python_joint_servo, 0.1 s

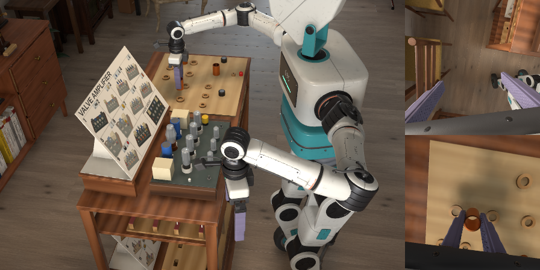R joints 80 68 -84 81 87 -87 30, 481 -477 65, 1 0 -100, -30 -95 0, 32. L joints 122 76 -101 98 -79 109 -156, 400 441 248, 0 0 -100, 0 -100 0, 128. Torso joints 396. Base. Camera 546 1246 1233, -7 -76 -65, -99 12 -4
right.servo_j([1.405, 1.191, -1.457, 1.410, 1.514, -1.513, 0.521])
right.gripper.move(0.032)
left.servo_j([2.127, 1.324, -1.761, 1.719, -1.380, 1.896, -2.726])
left.gripper.move(0.128)
torso.move(0.396)
base.move(0.000, 0.000, 0.000)

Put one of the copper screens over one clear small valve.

right.servo_j([1.455, 1.219, -1.450, 1.578, 1.530, -1.578, 0.661])
right.gripper.move(0.000)
left.servo_j([2.127, 1.323, -1.761, 1.718, -1.380, 1.896, -2.726])
